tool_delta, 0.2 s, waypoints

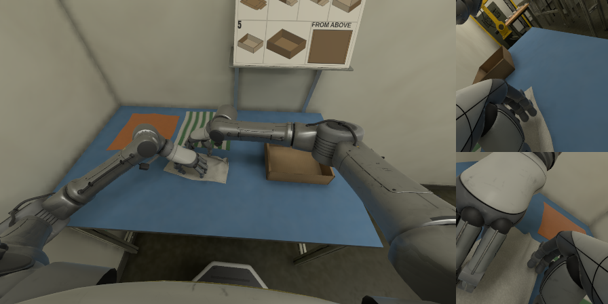R -125 582 479, -3 100 -1, -98 -3 21, 62, tips 12 12 134, 25 90 135, 7 90 135, -12 90 131. L -145 586 375, 6 99 8, -99 5 10, 61, tips 12 -12 134, 25 -89 135, 7 -89 135, -11 -90 131. Base. Head 5 50. Camera 1415, 0 77 64, 100 0 0

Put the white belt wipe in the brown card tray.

R500500510500500500501t500500500i500499500m500499500r500499500 L500501507500500500499t500500500i500501500m500500500r500501500 B500500500
